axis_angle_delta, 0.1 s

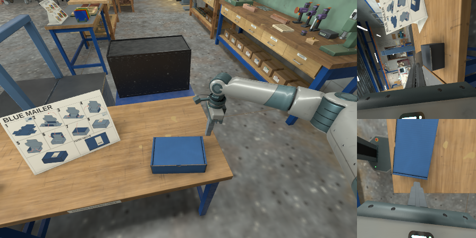R 629 -138 164, -7 7 -100, 100 3 -7, 0. L 274 866 150, 94 21 -26, -25 -6 -97, 0. Base. Head 0 46. Camera 134 2 768, 70 0 -72, 0 -100 0

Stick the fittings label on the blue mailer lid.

right position: 0.1 0.1 -0.1
left position: -0.1 0.0 0.7; rotation: -0.31 -0.22 -0.92 0.4
base: 0.0 0.0 0.0
